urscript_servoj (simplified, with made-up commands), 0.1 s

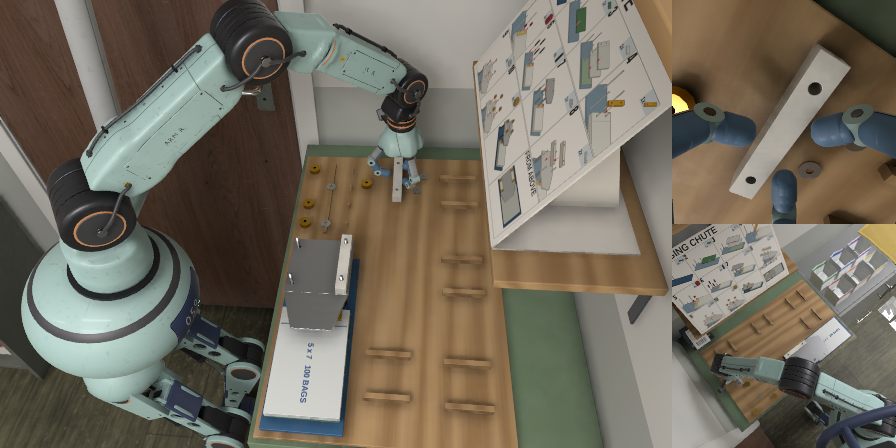R joints -34 45 79 -6 50 38, 475 336 29, 0 -1 -100, 100 0 0, 40, tips 0 -28 133, 24 14 133, -24 14 132. Torso joints 271. Base. Camera 482 -574 932, -12 64 -76, 99 11 -6
servoj([-0.5978, 0.7886, 1.3734, -0.1108, 0.8688, 0.6602])
rq_move(184)
set_thumb([0.000, -0.028, 0.133])
set_index([0.024, 0.014, 0.133])
set_middle([-0.024, 0.014, 0.132])
set_torso([0.271])
set_base([0.000, 0.000, 0.0000])

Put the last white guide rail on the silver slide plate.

servoj([-0.5916, 0.7947, 1.3798, -0.0970, 0.8490, 0.6460])
set_middle([-0.023, 0.013, 0.132])
set_base([0.000, 0.000, -0.0002])
